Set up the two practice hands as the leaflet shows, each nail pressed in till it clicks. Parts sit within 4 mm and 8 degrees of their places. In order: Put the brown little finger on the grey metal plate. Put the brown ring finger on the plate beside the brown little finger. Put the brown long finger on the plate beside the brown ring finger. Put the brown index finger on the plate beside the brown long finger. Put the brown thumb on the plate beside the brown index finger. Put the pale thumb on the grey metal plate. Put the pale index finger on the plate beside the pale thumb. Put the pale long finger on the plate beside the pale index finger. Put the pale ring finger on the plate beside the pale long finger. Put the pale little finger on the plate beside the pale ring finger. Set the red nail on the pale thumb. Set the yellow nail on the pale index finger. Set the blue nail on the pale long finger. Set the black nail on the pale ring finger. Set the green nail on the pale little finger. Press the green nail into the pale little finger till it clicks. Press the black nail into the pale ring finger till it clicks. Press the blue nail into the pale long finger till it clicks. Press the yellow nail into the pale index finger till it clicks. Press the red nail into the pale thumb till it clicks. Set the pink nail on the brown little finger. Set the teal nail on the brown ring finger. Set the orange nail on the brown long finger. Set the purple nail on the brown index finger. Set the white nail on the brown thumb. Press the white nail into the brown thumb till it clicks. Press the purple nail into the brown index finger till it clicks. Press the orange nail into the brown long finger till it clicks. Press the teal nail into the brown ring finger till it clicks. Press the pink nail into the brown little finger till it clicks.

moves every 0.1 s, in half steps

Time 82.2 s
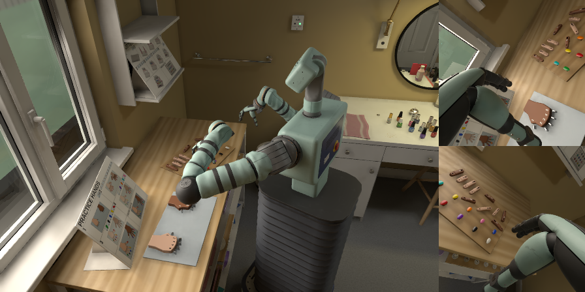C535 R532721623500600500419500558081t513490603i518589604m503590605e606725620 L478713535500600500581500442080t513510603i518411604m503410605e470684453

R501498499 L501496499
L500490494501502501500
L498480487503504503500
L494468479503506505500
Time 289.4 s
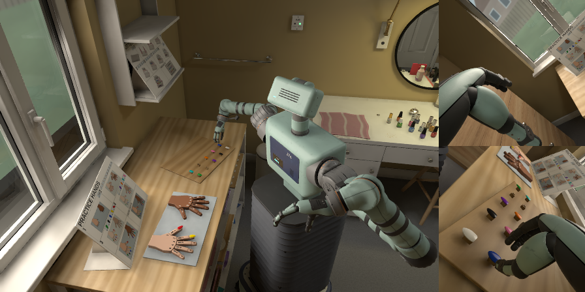C535 R493773656499600497447497415026t513520604i518559605m503559605e561716639 L543668400458591498591542504080t513510603i518411604m503410605e632692396

R499534499
R500528500
R500518500
hold
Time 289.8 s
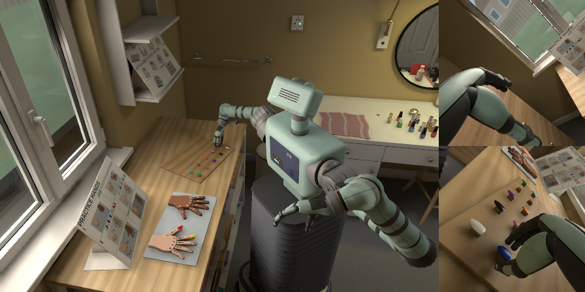C535 R492779656499600497447497415027t512519605i518559605m503559605e559720638 L543668400458591498591542504080t513510603i518411604m503410605e632692396

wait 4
R499498499
hold
hold
Rt500503500m500499500
R501496499t500506500i500496500m500495500
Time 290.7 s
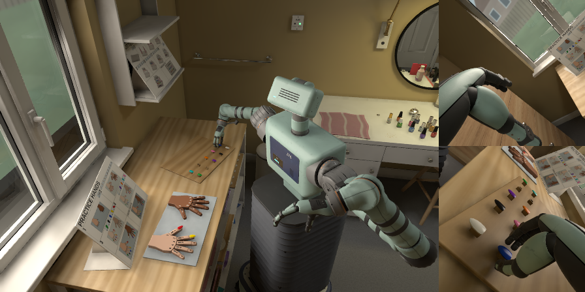C535 R492779656499600497447497415026t512520605i518559605m503559605e559720638 L543668400458591498591542504080t513510603i518411604m503410605e632692396

Rt500506500
Rt500505500m500495500
Rt500505500i500496500m500495500
Rt500505500m500495500
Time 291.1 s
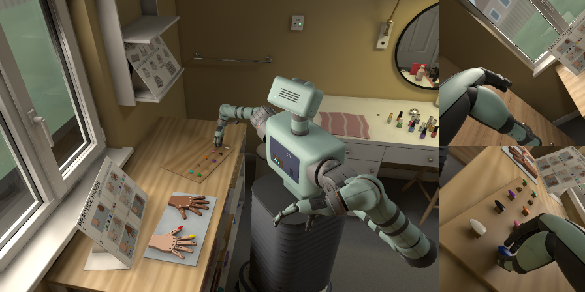C535 R492779656499600497447497415015t513527605i518555605m503553605e559720638 L543668400458591498591542504080t513510603i518411604m503410605e632692396

Rt500505500i500496500m500495500
Rt500500499i500496500m500499500
Rt500499499i500496500
Rt500505499i500500499m500498499
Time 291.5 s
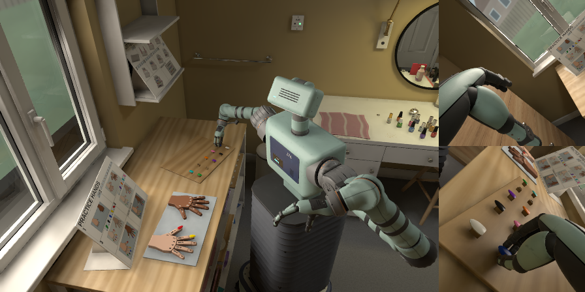C535 R492779656499600497447497415012t513526605i518551605m503551606e559720638 L543668400458591498591542504080t513510603i518411604m503410605e632692396

Rt501509498i500500499
hold
Rt500507498i500498500
Rt500506499m501497499
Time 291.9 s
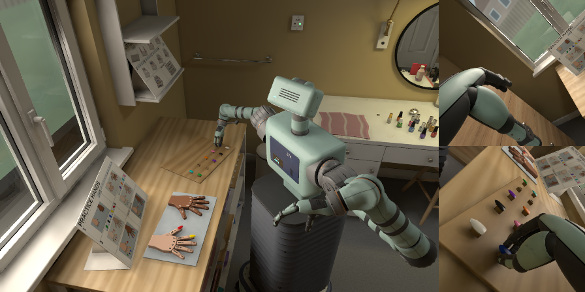C535 R493779656499600497447497415010t513529605i518552605m503551605e559720638 L543668401458591498591542504080t513510603i518411604m503410605e632692396

R499498499
hold
R500486500
R500472497
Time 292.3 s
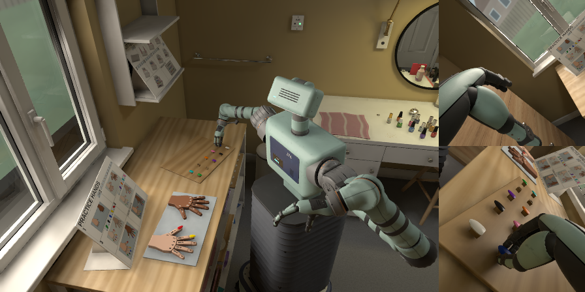C535 R492778656499600497447497415010t513528605i518551605m504551605e560719638 L543668400458591498591542504080t513510603i518411604m503410605e632692396

R498460485500498500500
R495452469500496500500
R491458441500496500500
R488472414500494500500
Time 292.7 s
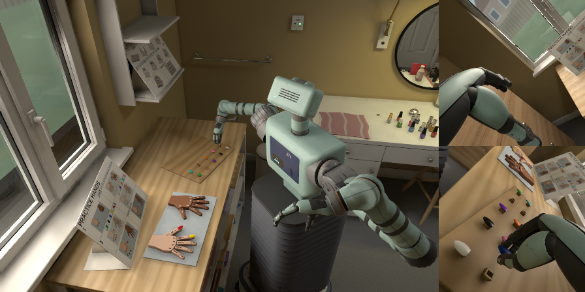C535 R491770648499600498449498414010t513528605i518552605m504551606e564715639 L543668400458591498591542504080t513510603i518411604m503410605e632692396

R487482400497492500500
R485488396497492500500
R484492395497492500500
R485494393497492500500
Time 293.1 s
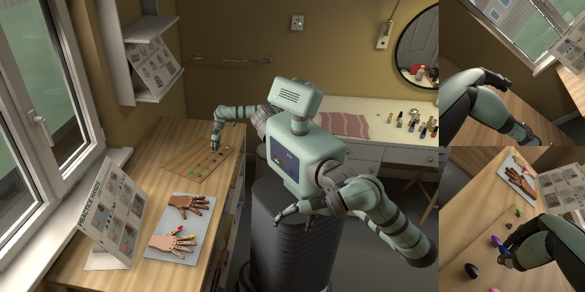C535 R488767626499600498454498411010t513528605i518552605m504551606e567715638 L543668400458591498591542504080t513510603i518411604m503410605e632692396

R485494393499492501500
R482494393499492501500
R482494393497492500500e470520500
R484496395499492499500e460524500
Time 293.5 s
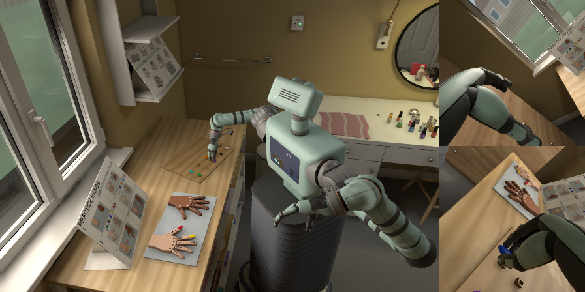C535 R484766602499600498459497409010t513528605i518552605m504551606e562718638 L543668400458591498591542504080t513510603i518411604m503410605e632692396

R484496395499492499500
R482496393499492501500
R482498393499492501500
R485498393499492501500e427534486
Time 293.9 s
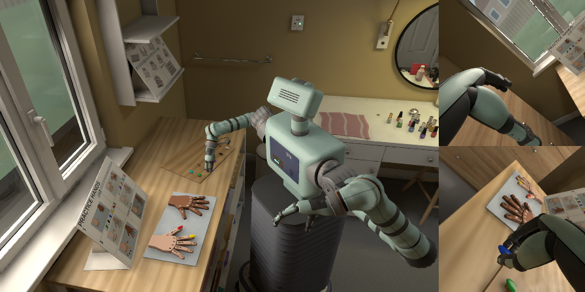C535 R481766578500600498465498406010t513528605i518552605m504551606e549723638 L543668400458591498591542504080t513510603i518411604m503410605e632692396

R484498395499492501500e422538479
R484498395497492500500e415536473
R484498395497492500500e411538462
R484500395499492501500e411542450
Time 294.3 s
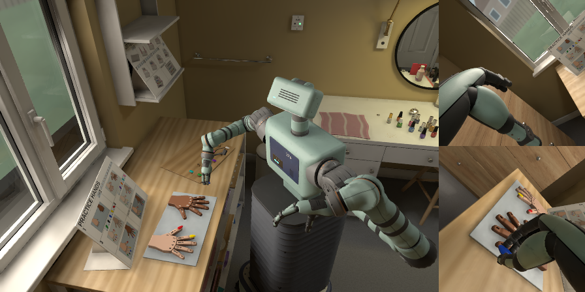C535 R477766554500600497471497404010t513528605i518552605m504551606e530731632 L543668400458591498591542504080t513510603i518411604m503410605e632692396

R482502393499492501500e413542439
R484502395499492501500e418542430
R484502395499492501500e423540421
R484502395497492500500e432538413
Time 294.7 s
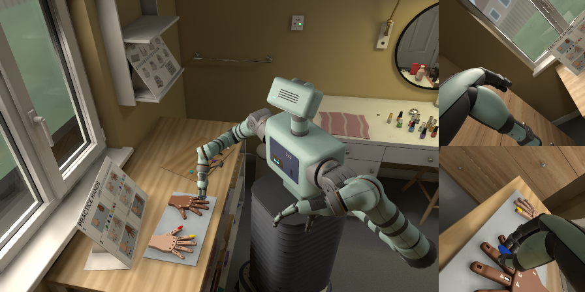C535 R474768531500600497477497403010t513528605i518552605m504551606e512740617 L543669400458591498591542504080t513510603i518411604m503410605e632692396

R484502395499492499500e438532407
R485504393500492500500e444528403
R485506393499492501500
R484504395499492501500
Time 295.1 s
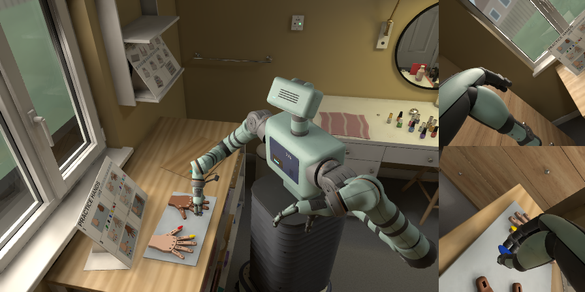C535 R470769507501600497483497402010t513528605i518552605m504551606e499746596 L543669400458591498591542504080t513510603i518411604m503410605e632692396

R484506398499494501500
R485506399499494501500
R487506409499494501500e482502409
R490504424499494501500e490500424
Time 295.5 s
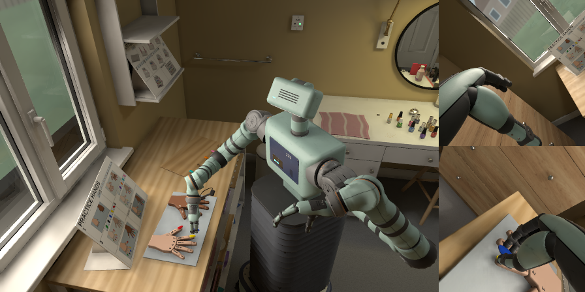C535 R467771485501600497488497401010t513528605i518552605m504551606e493747575 L543669400458591498591542504080t513510603i518411604m503410605e632692396

R491502444499494501500
R493502462
R496500480
R500496494
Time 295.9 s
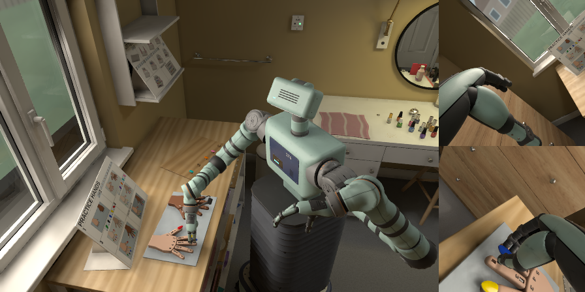C535 R465772475501600497490497400010t513528605i518552605m504551606e491746566 L543669400458591498591542504080t513510603i518411604m503410605e632692396

hold
R500498503499500501500
hold
hold
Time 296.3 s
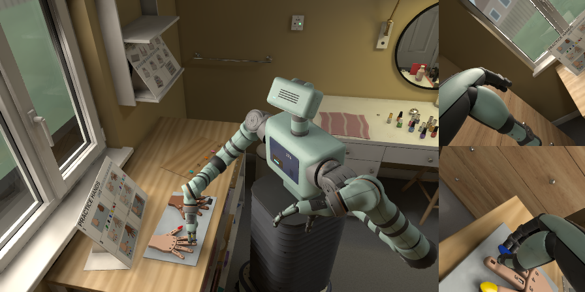C535 R465772475500600497491497401010t513528605i518552605m504551606e491746566 L543669400458591498591542504080t513510603i518411604m503410605e632692396

R500498503500498500500
R502500504500496500500
R502500504500494500500
R500500506500492500500
